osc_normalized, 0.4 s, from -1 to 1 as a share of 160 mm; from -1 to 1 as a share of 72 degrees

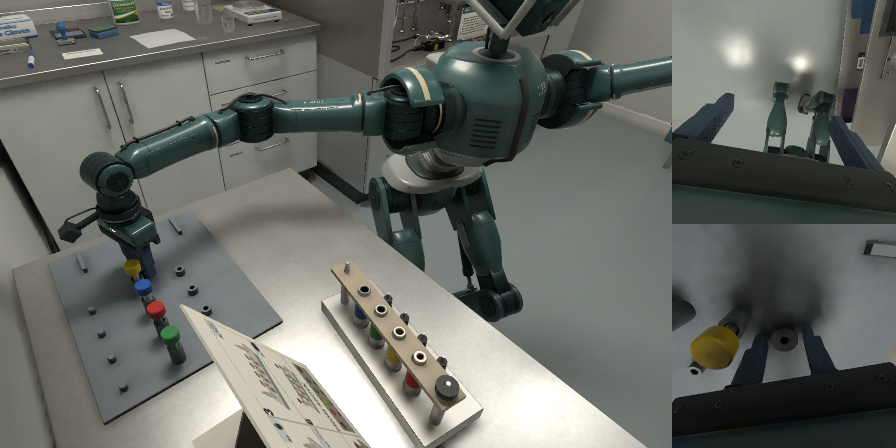R 115 -796 25, 0 0 -100, -81 -59 0, 40. L 377 177 289, 0 0 -100, 0 -100 0, 110. Base. Camera 775 -654 606, -72 28 -63, 35 94 3

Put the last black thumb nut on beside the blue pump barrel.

[0.000, -0.001, -0.021, 0.000, 0.000, 0.000, 0.27, 0.000, 0.000, 0.000, 0.000, 0.000, 0.000, -1.00, 0.000, 0.000, 0.000]
